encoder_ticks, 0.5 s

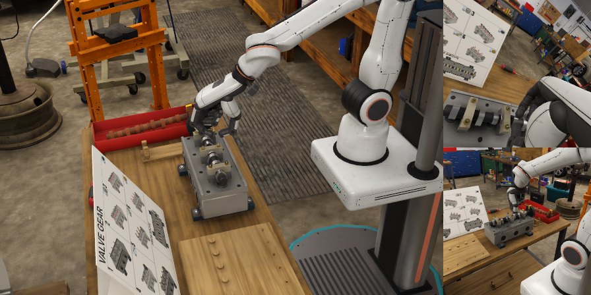R joints -4 -16 130 -39 42 34, 518 -12 180, -1 -1 -100, 92 -39 0, 2, tips 24 49 155, 25 84 157, 9 62 105, -14 57 93, -30 56 85. Torso joints 472. Base. Camera 758 1172 958, -17 -81 -56, -97 24 -5
2004,1863,3530,1605,2521,2438,2,24,49,155,25,84,157,9,62,105,-14,57,93,-30,56,85,472,0,0,2048

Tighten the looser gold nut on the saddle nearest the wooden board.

2052,1865,3574,1799,2392,2200,2,24,50,155,25,84,157,9,62,105,-14,57,94,-30,55,84,472,0,0,2048
